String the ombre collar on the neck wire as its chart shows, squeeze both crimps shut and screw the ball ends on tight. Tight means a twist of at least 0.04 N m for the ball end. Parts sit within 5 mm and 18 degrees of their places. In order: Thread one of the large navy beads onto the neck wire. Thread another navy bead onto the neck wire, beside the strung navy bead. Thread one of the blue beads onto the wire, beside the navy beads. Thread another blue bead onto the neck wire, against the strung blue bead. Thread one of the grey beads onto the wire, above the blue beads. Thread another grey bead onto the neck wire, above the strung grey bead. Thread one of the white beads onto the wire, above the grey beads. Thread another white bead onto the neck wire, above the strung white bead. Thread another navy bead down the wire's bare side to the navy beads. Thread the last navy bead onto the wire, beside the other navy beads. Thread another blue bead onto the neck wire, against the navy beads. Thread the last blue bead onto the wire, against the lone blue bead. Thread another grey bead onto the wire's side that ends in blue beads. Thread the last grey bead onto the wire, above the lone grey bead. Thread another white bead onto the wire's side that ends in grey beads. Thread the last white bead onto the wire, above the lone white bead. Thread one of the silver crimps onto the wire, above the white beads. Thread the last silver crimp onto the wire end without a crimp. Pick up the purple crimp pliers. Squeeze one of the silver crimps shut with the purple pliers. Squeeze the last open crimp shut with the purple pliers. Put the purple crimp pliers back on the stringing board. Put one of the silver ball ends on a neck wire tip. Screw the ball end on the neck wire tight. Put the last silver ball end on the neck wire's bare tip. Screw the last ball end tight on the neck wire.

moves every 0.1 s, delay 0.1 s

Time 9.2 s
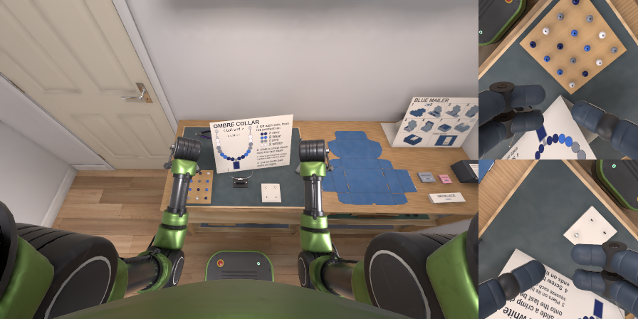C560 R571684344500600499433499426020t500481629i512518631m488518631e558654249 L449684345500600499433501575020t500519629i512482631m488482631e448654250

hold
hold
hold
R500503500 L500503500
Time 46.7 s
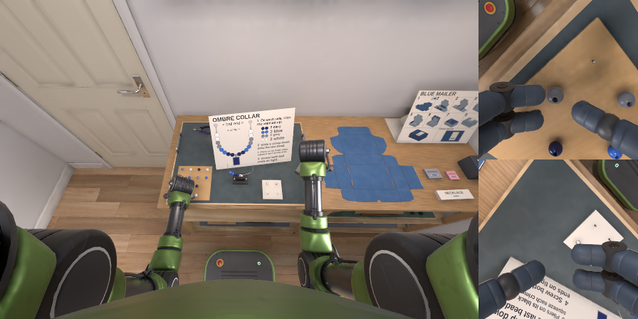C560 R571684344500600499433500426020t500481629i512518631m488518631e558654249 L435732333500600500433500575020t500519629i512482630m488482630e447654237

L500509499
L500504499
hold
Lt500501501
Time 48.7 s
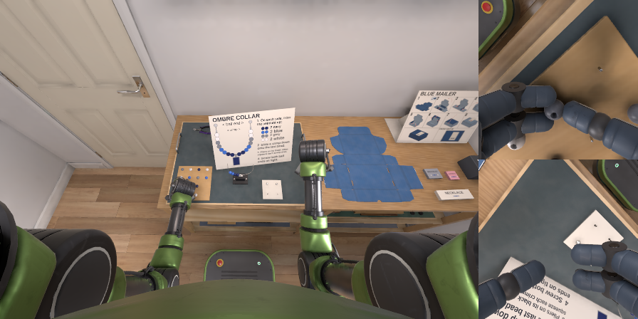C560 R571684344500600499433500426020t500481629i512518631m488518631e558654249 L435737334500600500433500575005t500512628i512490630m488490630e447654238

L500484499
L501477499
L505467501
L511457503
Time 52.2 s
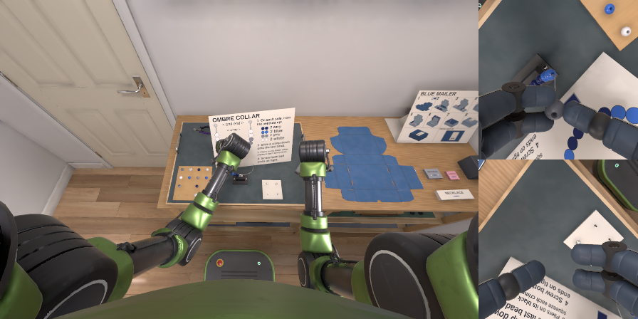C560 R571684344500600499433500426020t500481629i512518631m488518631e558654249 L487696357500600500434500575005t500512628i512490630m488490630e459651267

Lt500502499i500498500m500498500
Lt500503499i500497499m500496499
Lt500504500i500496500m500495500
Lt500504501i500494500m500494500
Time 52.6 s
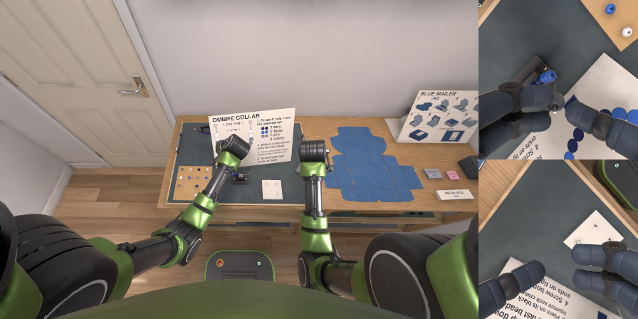C560 R571684344500600499433500426020t500481629i512518631m488518631e558654249 L487697357500600500434500575011t500515628i512487630m488487630e459651267

Lt500503501
Lt500502501
L500495499
L500489499
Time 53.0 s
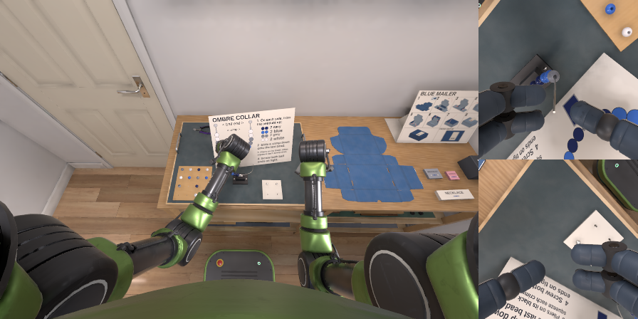C560 R571684344500600499433500426020t500481629i512518631m488518631e558654249 L487697357500600500434500575019t500518629i512482630m488482630e459651267

L495482498
L489479497t500501500
L477483495
L466491493
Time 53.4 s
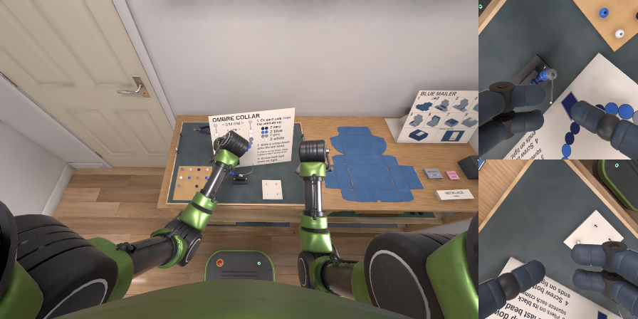C560 R571684344500600499433500426020t500481629i512518631m488518631e557654249 L484691357500600500434499575020t500519629i512482630m488482630e459651267

L455501491
L448507490
L445513489
L444518489
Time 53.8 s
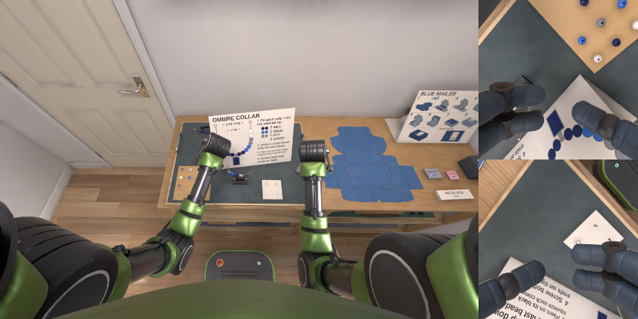C560 R571684344500600499433500426020t500481629i512518631m488518631e558654249 L468691354500600500434500575021t500519629i512482630m488482630e453653261

L446522489
L447525490
L449528490
L451531490
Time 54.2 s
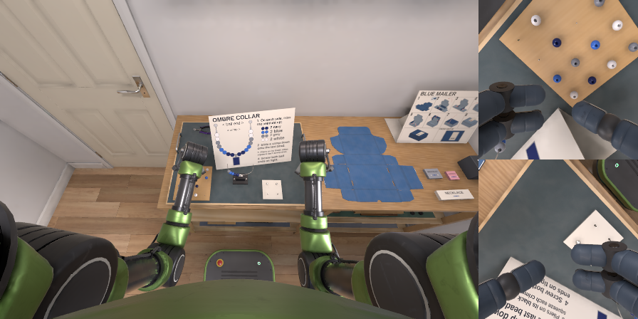C560 R571684344500600499433500426020t500481629i512518631m488518631e558654249 L449700350500600500434500575021t500519629i512482630m488482630e449654253

L453534490
L456537491
L460540492
L467542493
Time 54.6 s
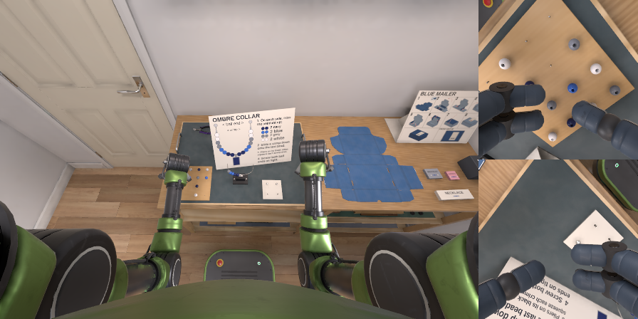C560 R571684344500600499433500426020t500481629i512518631m488518631e558654249 L432712347500600500434500575021t500519629i512482630m488482630e447654248

L476539495
L485534496
L493522498
L498511498
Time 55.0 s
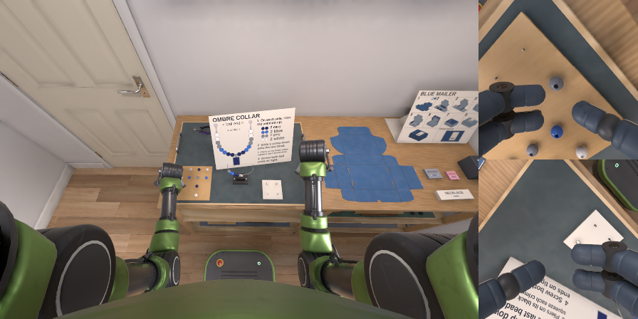C560 R571684344500600499433500426020t500481629i512518631m488518631e558654249 L424726345500600500434500575021t500519629i512482630m488482630e447654248

hold
hold
hold
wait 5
L501506499
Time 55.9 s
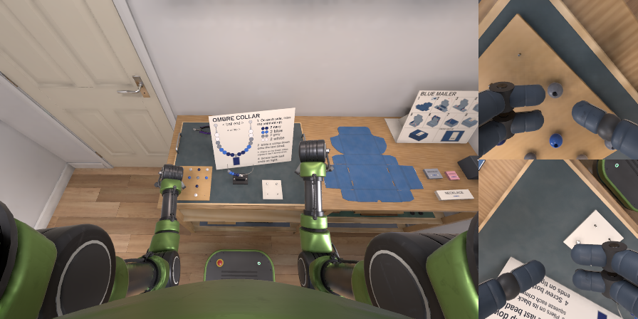C560 R571684344500600499433500426020t500481629i512518631m488518631e558654249 L423728345500600500434500575021t500519629i512482630m488482630e447654248

L501513499
L501519499
L500520500
L500516500
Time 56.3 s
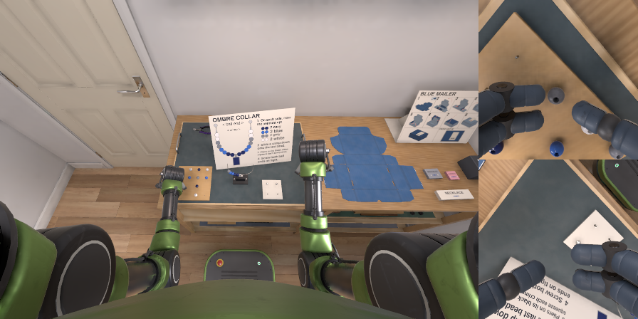C560 R571684344500600499433500426020t500481629i512518631m488518631e558654249 L424732345500600500434500575021t500519629i512482630m488482630e447654249

L500509500
L500504499
hold
Lt500500501
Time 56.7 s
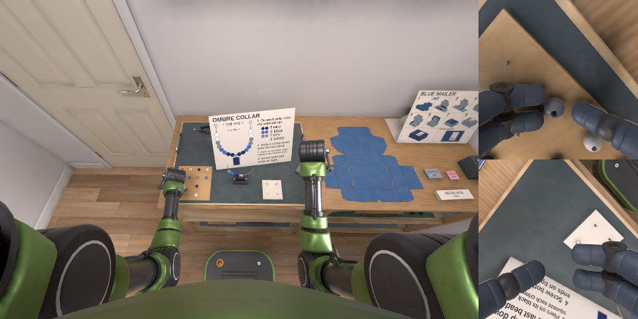C560 R571684344500600499433500426020t500481629i512518631m488518631e558654249 L424736345500600500434499575020t500519629i512482630m488482630e446654250

Lt500497501i500504500m500504500
Lt500496501i500505500
Li500505500m500504500
Lt500496500i500505500m500504500
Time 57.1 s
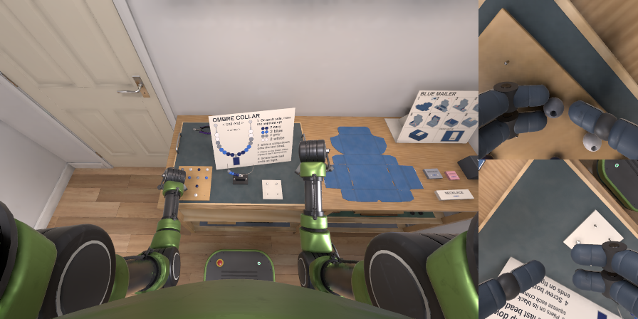C560 R571684344500600499433500426020t500481629i512518631m488518631e558654249 L424736346500600501434499575014t500516629i512485630m488485630e446654250

Lt500496500i500505500m500504500
Lt500496501i500505500m500504501
Lt500501501i500499500m500505500
Lt500500499i500501499m500500499
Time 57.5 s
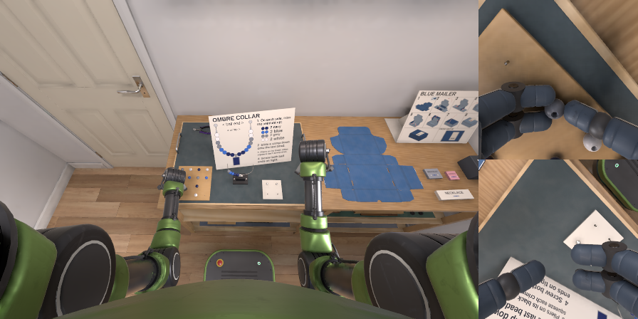C560 R571684344500600499433500426020t500481629i512518631m488518631e558654249 L424736346500600501434499575007t500513629i512489631m488489631e446654250

Lt500498498i500503498m500501498
Lt500495497i500505497m500501498
Lm500502499
hold
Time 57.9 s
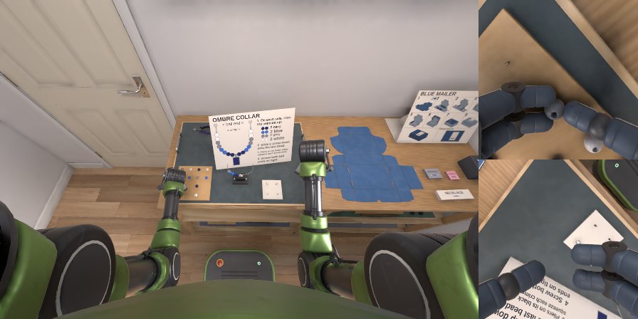C560 R571684344500600499433500426020t500481629i512518631m488518631e558654249 L424737345500600500434499575005t500512628i512489630m488489630e446654250

Lt500497499i500504499
hold
hold
L500496499
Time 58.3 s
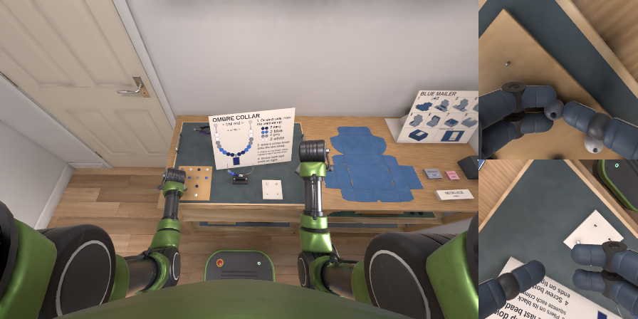C560 R571684344500600499433500426020t500481629i512518631m488518631e558654249 L424737345500600500434500575005t500512628i512490630m488489630e446654250

L500492499
L500485499
L501478499
L505467500
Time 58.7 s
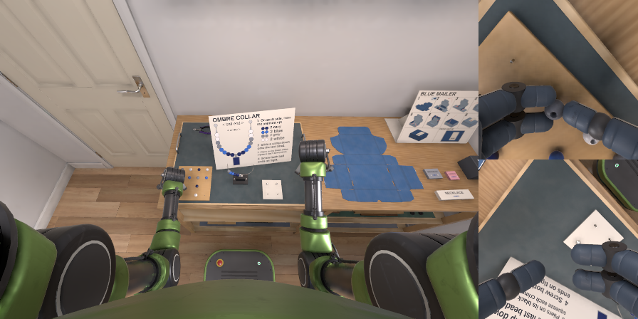C560 R571684344500600499433500426020t500481629i512518631m488518631e558654249 L424733345500600500434500575005t500512628i512490631m488489630e447654249

L512459501
L523454503
L533453505
L541455506
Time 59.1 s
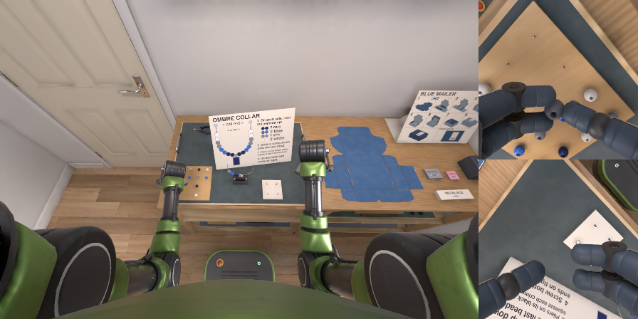C560 R571684344500600499433500426020t500481629i512518631m488518631e558654249 L429719346499600501434499575005t500512628i512490631m488489630e447654247

L545459507499499500500
L549463507
L552466508
L554469508
